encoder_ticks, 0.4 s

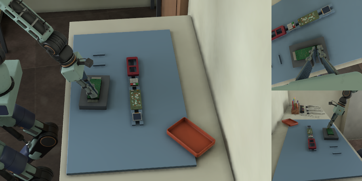R joints 26 0 8 133 20 26 -30, 438 -90 71, 39 3 -92, -6 -100 -6, 5. Torso joints 259. Camera 611 -1369 1319, 0 72 -70, 100 -2 -2
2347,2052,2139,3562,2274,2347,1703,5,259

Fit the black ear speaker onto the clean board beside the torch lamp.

2349,2049,2137,3567,2279,2347,1694,3,259
